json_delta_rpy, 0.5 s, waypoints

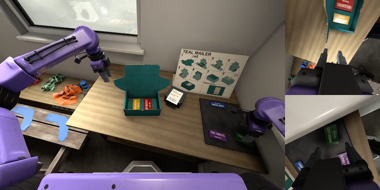R 308 -544 87, -11 -22 -97, -89 45 0, 81. L 559 195 239, -1 -12 -99, -100 0 1, 33. Base. Head 0 52. Camera 125 -1 636, 62 0 -79, 0 -100 0

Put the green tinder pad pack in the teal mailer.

{"right": {"position": {"x": -9.8, "y": -23.0, "z": -62.9}, "rotation": {"roll": -0.6, "pitch": 0.0, "yaw": -1.2}}, "left": {"position": {"x": 0.1, "y": 0.5, "z": -0.4}}}
